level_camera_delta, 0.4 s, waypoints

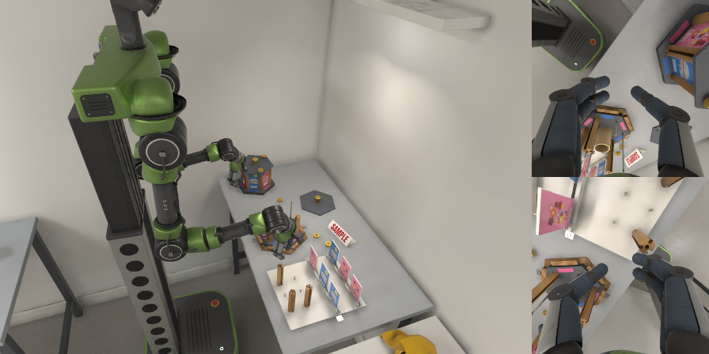R 79 1014 872, 0 100 0, -63 0 -78, 34, tips 0 -26 145, 12 25 146, -12 25 146. L -125 1007 1297, 0 100 0, 58 0 81, 29, tips 0 24 145, 12 -23 147, -12 -23 147. Base. Camera 2020, 0 60 80, 100 -1 0

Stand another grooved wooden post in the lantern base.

R486516458500505500501t500500500i500500500m500500500 L501500500t500499500i500501500m500500500 B500500500
